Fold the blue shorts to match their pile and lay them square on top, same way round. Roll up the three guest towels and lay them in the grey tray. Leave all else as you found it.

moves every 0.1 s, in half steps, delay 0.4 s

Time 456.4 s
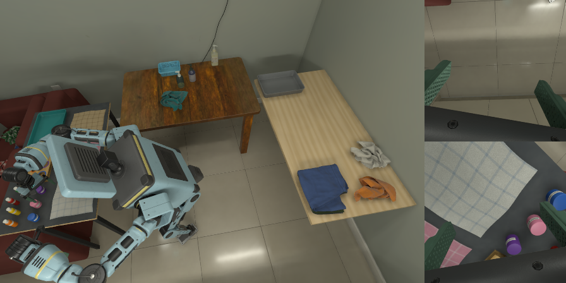C557 R260788353500600499453499412110e275753427 L310785278500600500600500492109e380751253

B504530558
B504531560
B504532563
B504533565
B505534566
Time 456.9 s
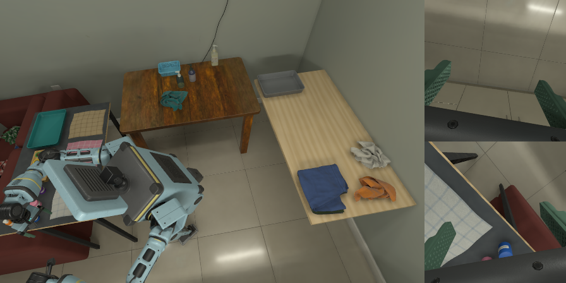C557 R275788314500600499471499404110e276753394 L338785249500600500599500511109e408751240

B505535568
B505536569
B505537571
B505537572
B504538573
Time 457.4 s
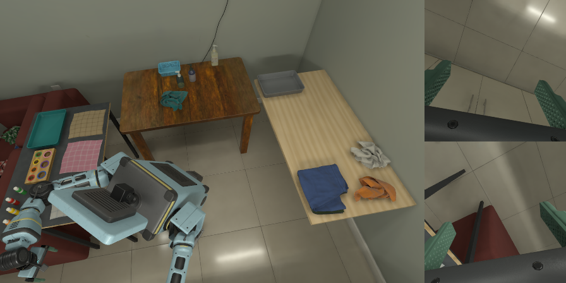C557 R305788268500600499495499400110e286753346 L382785221500600500594500535109e451751229

B504538574
B505539575
B505539577
B505540577
B505540577
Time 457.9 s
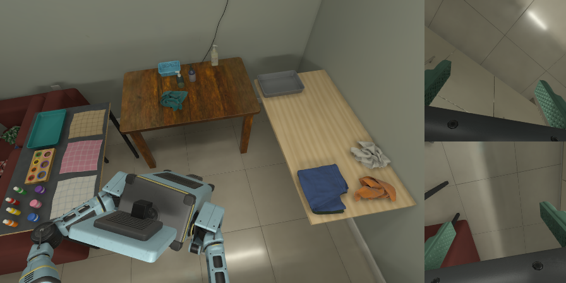C557 R351788227500600499523499403110e310753297 L437785203500600500580500559109e501751230

B505541578
B505540578
B505541579
B505541580
B505541580
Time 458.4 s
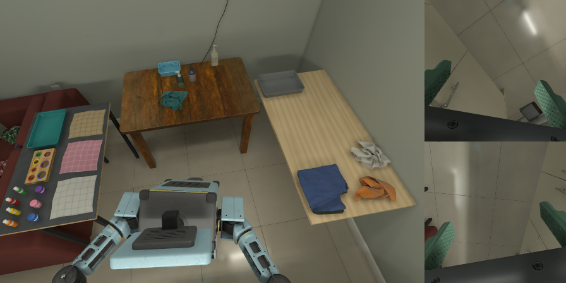C557 R410788199500600499550499414110e351753255 L500785202500600500559500580109e553751246

B505540578
B505541579
B505541578
B505540578
B505540577
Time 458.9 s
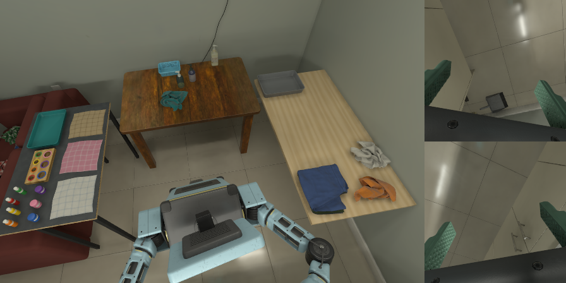C557 R477788190501600499574499433110e403753225 L562785219500600500532500595109e599751278

B505540577
B505539576
B505538575
B505538574
B505537572
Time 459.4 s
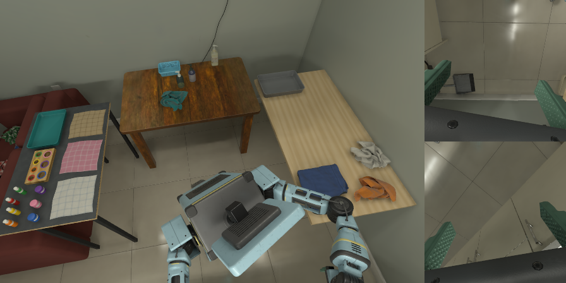C557 R543788201501600500591499458110e462753213 L615785254500600500503500600109e633751321

B504537571
B504536569
B505535568
B505534567
B505534565
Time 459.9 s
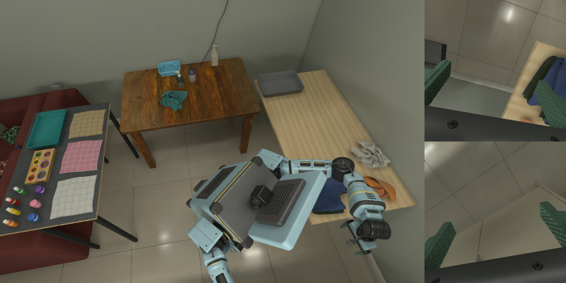C557 R599788229501600500599499485110e519753217 L653785301500600500474500597109e652751370

B505533563
B504532562
B504531560
B504529557
B504528554
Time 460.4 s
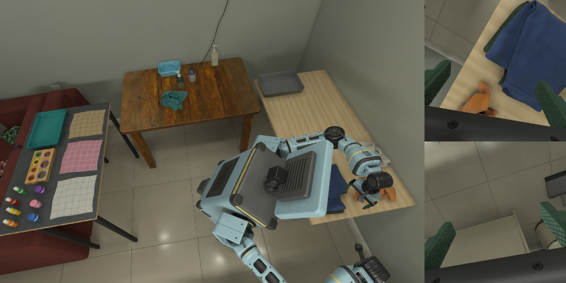C557 R645788272501600500599499514110e576753241 L677785356500600500448500586109e656751427

B504527553
B504526551
B504525548
B504524545
B503522542
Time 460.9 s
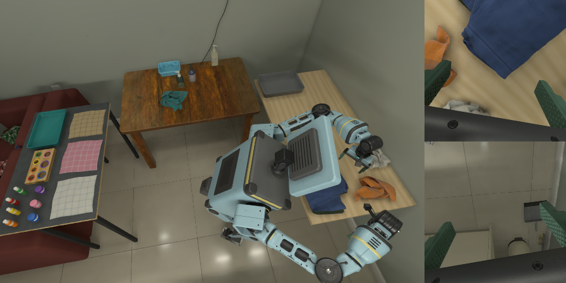C557 R669788308501600500594499533110e604753262 L684785397500600500432500574109e650751459

B503520540
B503519538
B503518535
B503516531
B503515528
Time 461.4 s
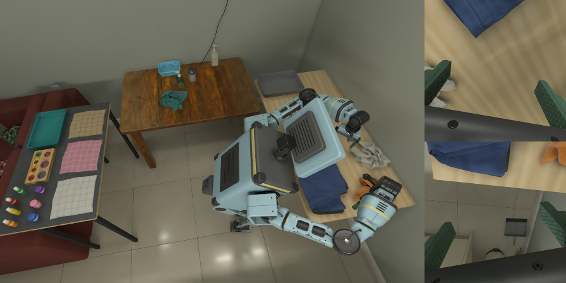C557 R684788345501600500587499549110e629753288 L683785435500600500420500561109e638751490

B502513526
B502512524
B502510520
B501509517
B501507514
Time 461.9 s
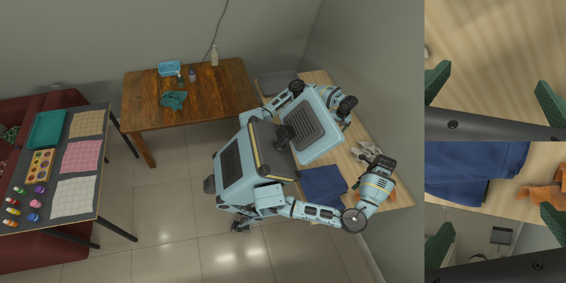C557 R691788371501600501580499560110e644753309 L678785460500600500414500550109e626751511

B501505511
B501504507
B501503504
hold
hold
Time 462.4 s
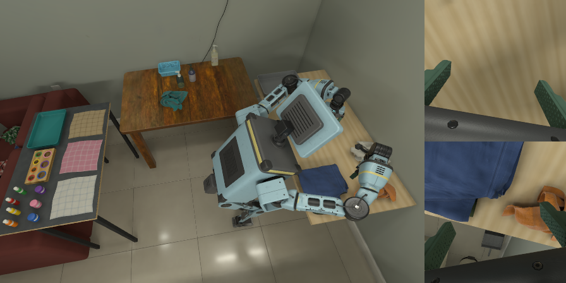C557 R692788386501600501576499565110e651753322 L674785474500600500410500544109e618751522

hold
R512506492500500497493
R526514485502500496483
R534520481502500496500
R535524480500500494488
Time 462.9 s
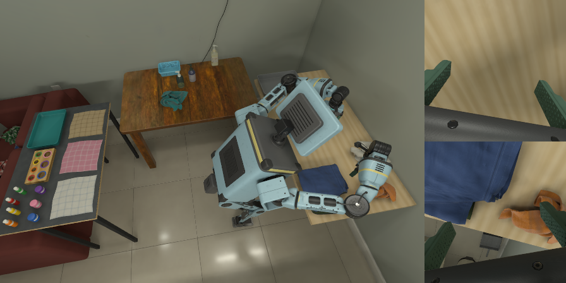C557 R693788389501600501575499566110e652753325 L674785476500600500410500543109e617751524

R537528478501498492500
R538530477501498492487
R540532478501500492500
R540534478502500490487
R540536478502500490500
